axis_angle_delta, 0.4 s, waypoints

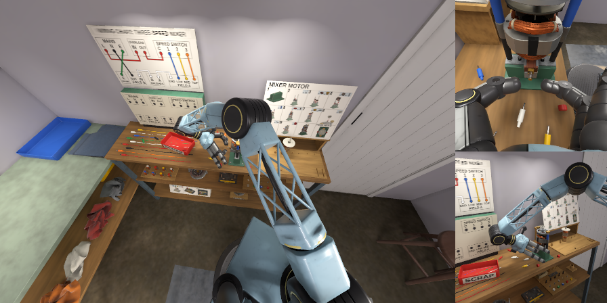R 479 539 77, 34 -77 -54, -91 -41 0, 31, tips 0 -28 158, 30 122 160, 0 26 160, -30 122 160. Camera 14 242 806, 50 31 -81, 53 -85 0

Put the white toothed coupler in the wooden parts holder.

position: -0.5 1.0 0.1; gripper: 3.2; thumb: 0.0 -0.1 0.1; index: 0.0 0.3 -0.2; middle: 0.0 0.1 0.0; ring: 0.0 0.3 -0.2
